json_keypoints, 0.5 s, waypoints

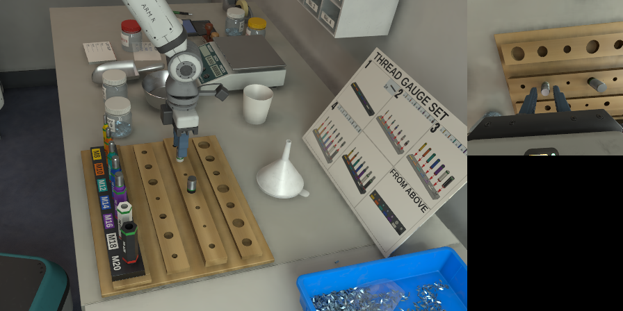R 591 128 69, 0 0 -100, 37 -93 0, 32. Base. Camera 694 -756 782, 2 77 -63, 99 6 10
{"arm": {"points": [591.2, 128.2, 189.0, 581.2, 152.3, 69.0, 600.4, 104.1, 69.0]}, "base": [0.0, 0.0, 0.000]}

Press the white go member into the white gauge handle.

{"arm": {"points": [591.6, 128.3, 177.4, 581.8, 152.4, 57.5, 601.0, 104.3, 57.4]}}
